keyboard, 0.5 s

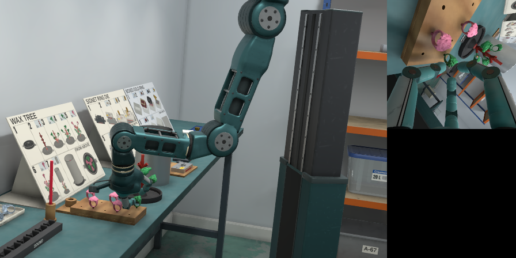R -135 491 1504, 15 61 78, 14 -79 59, 25, tips 0 -20 153, 18 11 152, -19 11 153. Base. Camera 570, 2 19 98, 100 -8 0

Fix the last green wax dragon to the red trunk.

> d4 f19 w23 i1 l1 x1
